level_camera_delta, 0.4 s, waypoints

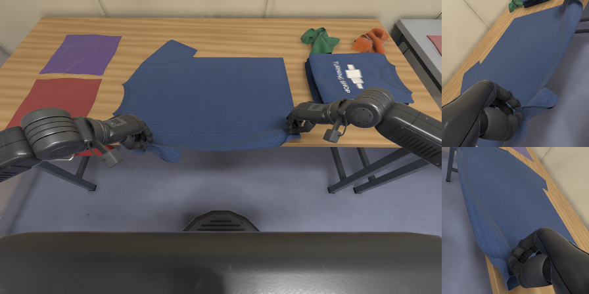R 243 522 335, 0 100 0, -71 0 71, 0, tips 17 52 119, 22 57 125, 4 56 125, -12 51 122, -28 53 110. L -223 473 255, 0 100 0, -50 0 -86, 0, tips 20 -50 119, 24 -62 127, 5 -49 122, -12 -51 122, -28 -53 109. Base. Head 0 60. Camera 1375, 0 88 47, 100 0 0

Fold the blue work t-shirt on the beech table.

R501490517500500500500t503524484i498479489m501489494r500500500l500500500 L499463547t501475483i495529487m500504498r500500500l500501500 B500500500
